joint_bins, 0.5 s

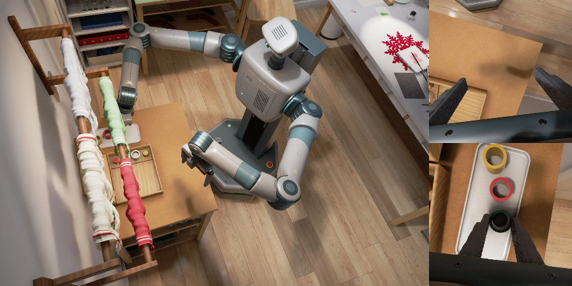R joints 85 55 -90 103 -108 82 -106, 655 -368 40, 23 -11 -97, -40 -92 0, 40. L joints 101 27 -85 101 -79 98 -105, 578 92 212, 0 0 -100, 0 100 0, 128. Torso joints 586. Base. Camera 983 412 1448, -40 -26 -88, -72 68 13

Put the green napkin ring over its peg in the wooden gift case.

139 129 133 131 138 141 127 69 128 128 128 128 128 128 128 255 128 128 128 128
